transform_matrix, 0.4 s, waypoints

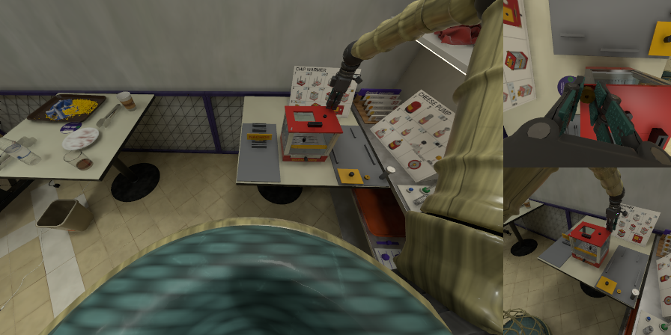R 898 -403 255, 1 1 -100, -96 28 0, 21. Base. Camera 123 0 768, 58 1 -81, 1 -100 0
matrix: -0.279 -0.960 0.007 0.898 -0.960 0.279 0.014 -0.403 -0.016 -0.003 -1.000 0.255; gripper: 0.021
base: 0.000 0.000 0.000

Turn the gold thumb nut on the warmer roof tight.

matrix: -0.925 -0.379 0.005 0.898 -0.379 0.925 0.008 -0.403 -0.007 0.006 -1.000 0.254; gripper: 0.015
